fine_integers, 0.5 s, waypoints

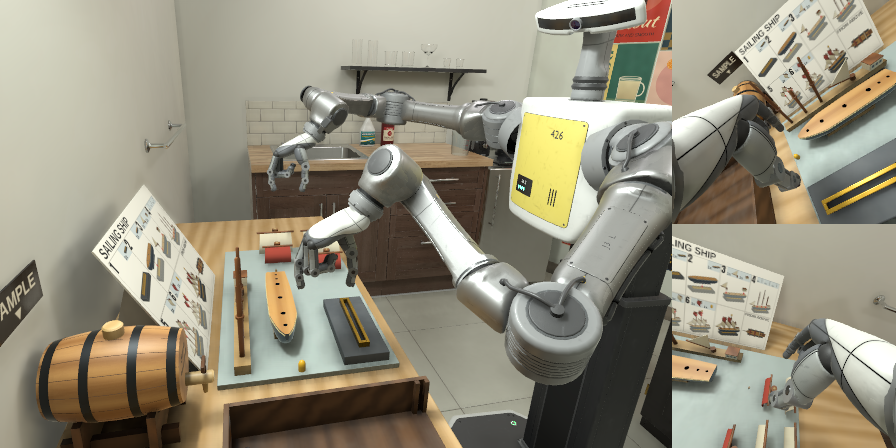R 671 -276 244, 5 26 -97, 98 -20 0, 38, tips 12 13 134, 17 89 136, 7 47 81, -11 43 71. L 623 141 174, 0 0 -100, -100 -4 0, 50, tips 11 -6 134, 17 -96 136, 6 -47 80, -11 -44 71. Base. Camera 721 843 536, -15 -93 -34, -99 15 2
67086,-27588,24417,-22868,-18751,-3015,3835,1244,1329,13424,1657,8892,13566,662,4676,8066,-1073,4349,7146,62320,14077,17365,-22646,21691,-4,4993,1121,-561,13405,1663,-9643,13553,631,-4706,8026,-1100,-4380,7137,0,0,0

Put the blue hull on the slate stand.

67037,-27538,24430,-22884,-18765,-3017,3850,1229,1333,13422,1641,8993,13562,663,4669,8068,-1073,4418,7152,68970,516,12152,-22785,21436,-204,5014,1148,-527,13407,1666,-9660,13552,631,-4703,7964,-1100,-4376,7074,7,7,0
